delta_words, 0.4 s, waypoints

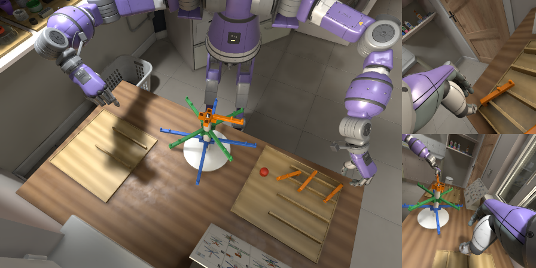R -303 601 497, 25 97 7, 63 -10 -77, 29, tips 15 16 125, 15 77 125, 6 43 74, -10 40 66. L 540 821 300, 1 100 -2, -60 2 80, 24, tips 15 -27 124, 23 -67 126, 6 -67 126, -10 -40 66. Base. Camera 918, -1 86 51, 100 1 0

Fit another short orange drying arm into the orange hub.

R down 1 open 1t500500500i500501500m500501500r500500500 L left 10 down 45 near 16 close 1t500501500r500500500 B500500500
